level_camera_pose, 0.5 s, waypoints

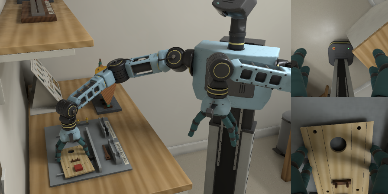R -324 795 1161, 0 100 1, 94 0 35, 107, tips 18 -63 131, 19 61 132, -19 64 131, -19 -61 132. L 205 511 845, 0 100 0, -90 0 43, 112, tips 19 66 131, 19 -66 131, -19 -66 131, -19 66 131. Base. Camera 822, 0 41 91, 100 1 0
R419699540500600501594500535107t500500500i500500500m500500500r500500500 L551628461500600500410500543112t500500500i500500500m500500500r500500500 B500500500

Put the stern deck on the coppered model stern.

R419691541500600501594500534091t500525504i500463503m500460504r500536503
